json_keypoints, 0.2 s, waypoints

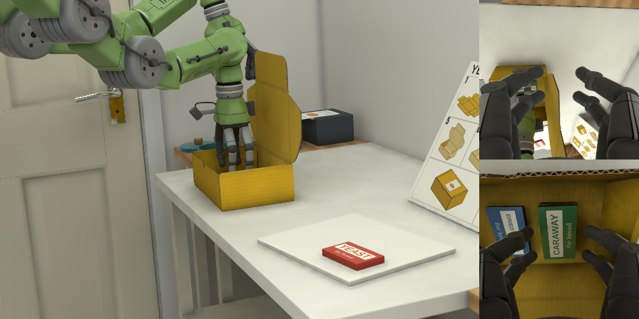R 534 154 56, 1 1 -100, 5 100 1, 62, tips 19 -39 146, 18 39 146, -18 39 146, -18 -39 146. L 613 317 221, 22 -17 -96, 98 1 22, 39, tips 19 28 146, 18 -27 146, -18 -27 146, -18 28 146. Base. Camera 10 -1473 467, 30 92 -23, 94 -33 -7
{"right": {"points": [533.5, 153.2, 176.1, 532.2, 112.7, 55.9, 536.0, 194.9, 56.3], "thumb": [18.7, -39.3, 146.5], "index": [18.4, 39.1, 146.2], "middle": [-18.4, 39.1, 146.3], "ring": [-18.4, -39.3, 146.4]}, "left": {"points": [587.2, 337.4, 335.9, 642.2, 316.8, 227.1, 584.5, 316.2, 214.2], "thumb": [18.7, 27.7, 146.2], "index": [18.4, -27.4, 146.5], "middle": [-18.4, -27.4, 146.4], "ring": [-18.4, 27.8, 146.5]}, "base": [0.0, 0.0, 0.000]}

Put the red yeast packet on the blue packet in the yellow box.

{"right": {"points": [529.3, 119.4, 233.7, 526.5, 72.1, 113.5, 531.9, 167.5, 113.8], "thumb": [18.7, -46.1, 146.5], "index": [18.4, 46.0, 146.2], "middle": [-18.4, 46.0, 146.3], "ring": [-18.4, -46.2, 146.4]}, "left": {"points": [587.1, 337.5, 335.9, 642.2, 317.0, 227.2, 584.3, 316.4, 214.1], "thumb": [18.7, 27.8, 146.2], "index": [18.4, -27.3, 146.3], "middle": [-18.4, -28.0, 146.2], "ring": [-18.4, 27.1, 146.2]}, "base": [0.0, -0.3, 0.000]}
